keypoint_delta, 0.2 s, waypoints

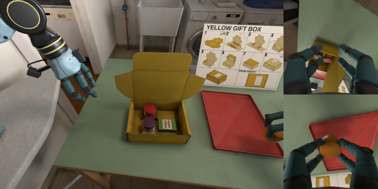R 438 388 199, 4 99 15, -95 -1 30, 31, tips 19 -23 130, 19 24 131, -19 23 130, -19 -22 130. L -170 292 288, 26 97 0, -30 8 95, 35, tips 19 26 131, 19 -25 131, -19 -25 131, -19 25 131. Base. Head 2 47. Camera 493, 0 73 68, 100 0 0

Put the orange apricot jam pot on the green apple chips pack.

R470494501485500505512501494t500508498i500487496m500488496r500512496 L500500500501500496498501504t500500500i500500500m500500500r500500500 B500500500
